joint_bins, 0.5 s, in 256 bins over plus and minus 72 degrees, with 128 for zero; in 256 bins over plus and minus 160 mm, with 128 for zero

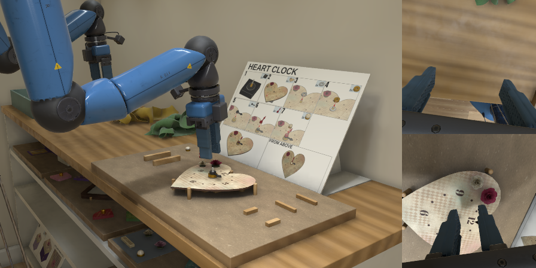R joints 17 2 108 1 -104 68, 449 -325 96, 11 -2 -99, 99 9 11, 28. L joints 1 29 88 3 -113 160, 601 212 192, 7 -5 -100, -35 -94 2, 94. Torso joints 780. Base. Camera -329 -886 384, 77 58 -25, 60 -80 -1

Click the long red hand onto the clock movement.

112 132 123 126 141 52 76 128 128 128 128 128 128 255 128 128 128 128
